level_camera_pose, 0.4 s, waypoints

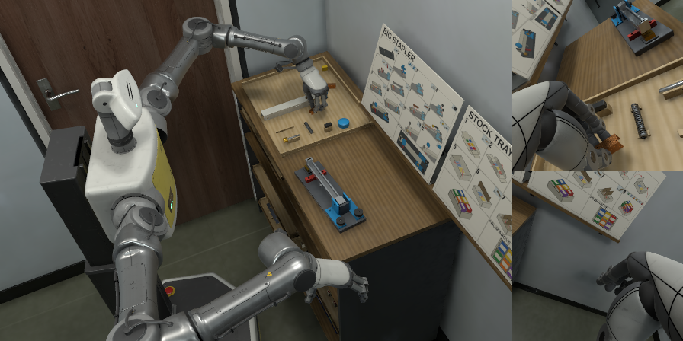R 30 1174 695, 0 100 0, 100 0 8, 104, tips 9 -10 133, 25 112 135, 7 113 135, -11 113 131. L 39 1367 1582, 0 100 0, -61 0 80, 9, tips 16 -37 134, 25 -61 136, 7 -62 136, -11 -45 61. Base. Camera 1428, -10 72 68, 99 13 0
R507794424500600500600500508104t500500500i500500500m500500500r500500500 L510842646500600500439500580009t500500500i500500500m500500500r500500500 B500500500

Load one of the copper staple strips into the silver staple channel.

L509830634501600499419501559000t500488496i499506498m500506498r500498499
